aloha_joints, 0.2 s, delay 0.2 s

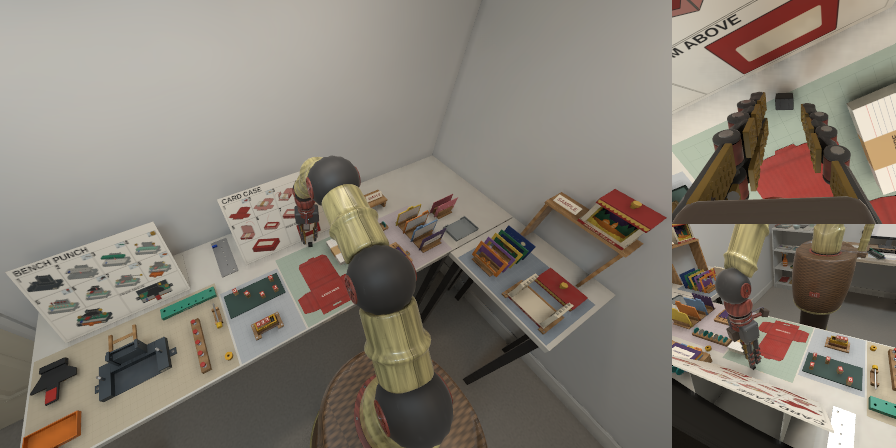R joints 10 48 25 66 0 41 14, 723 -126 65, 1 0 -100, -41 -91 0, 32. Torso joints 319. Camera 48 150 1007, 55 -33 -76, -52 -86 0
[0.182, 0.830, 0.433, 1.154, 0.004, 0.712, 0.243, 0.25, 0.319]

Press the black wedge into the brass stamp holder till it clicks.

[0.180, 0.837, 0.435, 1.151, 0.004, 0.706, 0.245, 0.25, 0.319]
